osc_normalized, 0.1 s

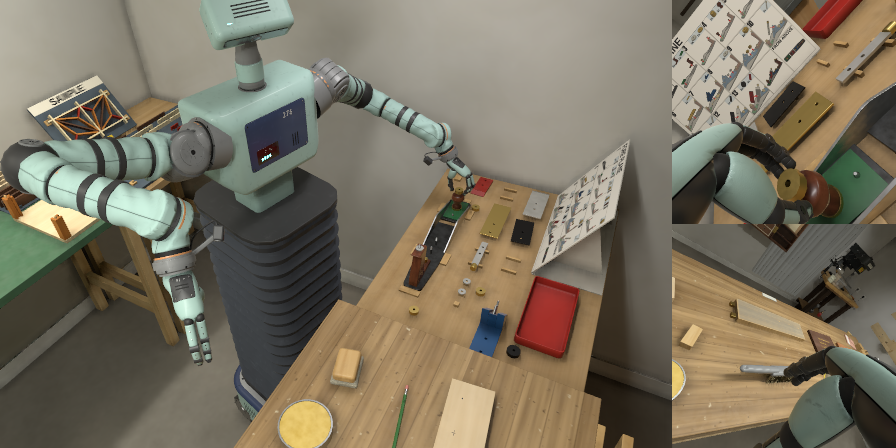R 396 -465 420, 0 0 -100, 87 -50 0, 81, tips 13 -10 103, 18 89 104, 3 90 105. L 262 564 87, -1 -2 -100, -96 -28 1, 31, tips 12 -18 104, 20 -61 105, 5 -61 105. Base. Camera 946 -677 1081, -55 54 -63, 72 69 -5

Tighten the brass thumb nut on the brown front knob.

[0.000, 0.000, 0.000, 0.000, 0.000, 0.000, -1.00, 0.000, 0.000, 0.000, 0.000, 0.000, 0.000, 0.000, 0.000, 0.000, 0.001, 0.003, 0.001, 0.001, -0.006, 0.330, 0.34, 0.000, -0.012, 0.000, 0.000, 0.013, 0.000, 0.000, 0.018, 0.000, 0.000, 0.000, 0.000]
